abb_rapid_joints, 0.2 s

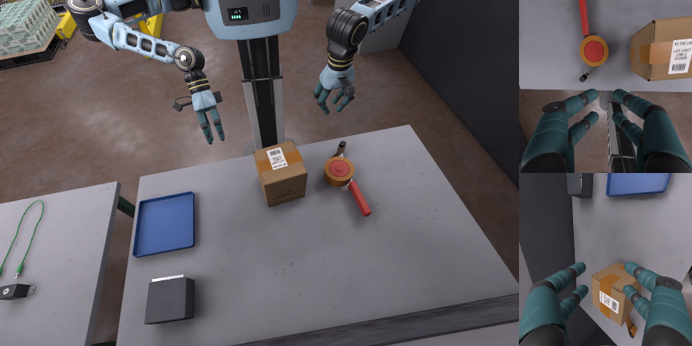R joints 103 51 -114 126 48 -57 -106, 511 -124 285, 61 18 -77, -74 -22 -64, 51, tips 19 -34 131, 19 33 131, -19 34 131, -19 -33 131. L joints 99 60 -98 113 -86 88 -28, 441 232 305, 0 -1 -100, 16 -99 1, 20, tips 19 18 131, 19 -18 131, -19 -18 132, -19 18 131. Torso joints 872. Base. Camera 981 70 817, -52 -9 -85, 0 99 -11
T_ROB_R: MoveAbsJ [102.5,51.4,-114.2,125.8,47.9,-56.6,-106.1], vmax, fine, tool0;
T_ROB_R: g_MoveTo 51.2;
T_ROB_R: Set_thumb [18.7,-33.9,130.9];
T_ROB_R: Set_index [18.6,33.4,131.3];
T_ROB_R: Set_middle [-18.6,33.7,131.0];
T_ROB_R: Set_ring [-18.6,-33.5,131.0];
T_ROB_L: MoveAbsJ [99.4,59.6,-97.9,113.0,-85.5,88.0,-27.6], vmax, fine, tool0;
T_ROB_L: g_MoveTo 19.7;
T_ROB_L: Set_thumb [18.6,18.0,131.2];
T_ROB_L: Set_index [18.6,-17.9,131.3];
T_ROB_L: Set_middle [-18.6,-17.7,131.5];
T_ROB_L: Set_ring [-18.6,17.7,131.1];
Set_torso [872.3];
Set_base [0.0,0.0,0.0];

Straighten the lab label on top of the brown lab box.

T_ROB_R: MoveAbsJ [104.8,54.9,-114.0,126.9,51.0,-56.3,-109.9], vmax, fine, tool0;
T_ROB_R: g_MoveTo 80.0;
T_ROB_R: Set_thumb [18.7,-48.4,130.9];
T_ROB_R: Set_index [18.6,48.2,131.3];
T_ROB_R: Set_middle [-18.6,47.9,130.9];
T_ROB_R: Set_ring [-18.6,-48.3,131.0];
T_ROB_L: MoveAbsJ [100.9,62.6,-96.9,114.6,-84.3,90.2,-28.9], vmax, fine, tool0;
T_ROB_L: g_MoveTo 62.5;
T_ROB_L: Set_thumb [18.6,40.2,131.1];
T_ROB_L: Set_index [18.6,-40.4,131.3];
T_ROB_L: Set_middle [-18.6,-40.2,131.5];
T_ROB_L: Set_ring [-18.6,40.4,131.0];
Set_base [0.0,0.1,0.0];
